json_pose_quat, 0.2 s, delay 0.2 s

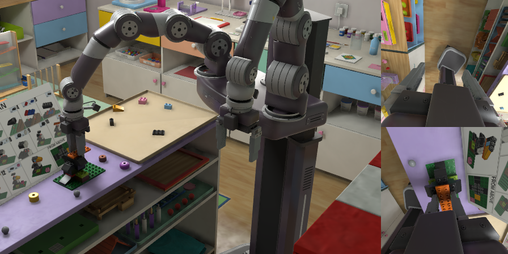R 544 -293 869, 0 0 -100, 35 -94 0, 32. L 303 280 1075, 0 0 -100, 30 -95 0, 94. Base. Camera 1082 1265 1777, -48 -75 -45, -85 53 1
{"right": {"position": [0.544, -0.293, 0.869], "rotation": [0.001, -0.984, -0.180, 0.002], "gripper": 0.032}, "left": {"position": [0.303, 0.280, 1.075], "rotation": [0.001, -0.988, -0.152, 0.002], "gripper": 0.094}, "base": [0.000, 0.000, 0.000]}

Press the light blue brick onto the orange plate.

{"right": {"position": [0.542, -0.293, 0.888]}, "left": {"position": [0.302, 0.281, 1.075], "rotation": [0.001, -0.988, -0.152, 0.001]}}
